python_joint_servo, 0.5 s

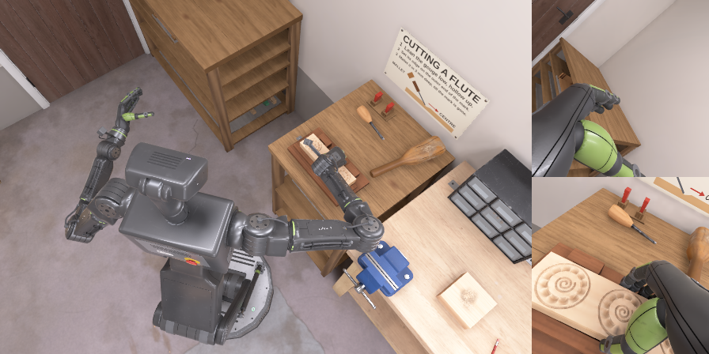R joints 63 74 -84 112 36 -57 99, 489 -367 907, 17 21 -96, 80 -60 1, 63, tips 13 4 124, 20 82 125, 4 82 125, -13 82 122, -28 88 110. L joints -22 37 23 124 59 -13 74, 458 344 1097, 71 -71 5, -70 -71 -10, 96, tips 15 12 123, 21 -106 124, 4 -106 125, -13 -107 122, -28 -104 102. Torso joints 462. Base. Camera -244 -344 2278, 40 13 -91, 26 -97 -2
right.servo_j([1.105, 1.296, -1.468, 1.955, 0.621, -0.999, 1.725])
right.gripper.move(0.063)
right.move_thumb(0.013, 0.004, 0.124)
right.move_index(0.020, 0.082, 0.125)
right.move_middle(0.004, 0.082, 0.125)
right.move_ring(-0.013, 0.082, 0.122)
right.move_little(-0.028, 0.088, 0.110)
left.servo_j([-0.380, 0.651, 0.405, 2.166, 1.023, -0.225, 1.283])
left.gripper.move(0.096)
left.move_thumb(0.015, 0.012, 0.123)
left.move_index(0.021, -0.106, 0.124)
left.move_middle(0.004, -0.106, 0.125)
left.move_ring(-0.013, -0.107, 0.122)
left.move_little(-0.028, -0.104, 0.102)
torso.move(0.462)
base.move(0.000, 0.000, 0.000)

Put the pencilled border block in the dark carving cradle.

right.servo_j([1.073, 1.298, -1.473, 1.948, 0.582, -0.957, 1.765])
right.gripper.move(0.048)
right.move_thumb(0.016, 0.062, 0.107)
right.move_index(0.021, 0.051, 0.118)
right.move_middle(0.004, 0.065, 0.121)
right.move_ring(-0.013, 0.072, 0.121)
right.move_little(-0.027, 0.086, 0.110)
left.servo_j([-0.379, 0.651, 0.405, 2.166, 1.022, -0.225, 1.283])
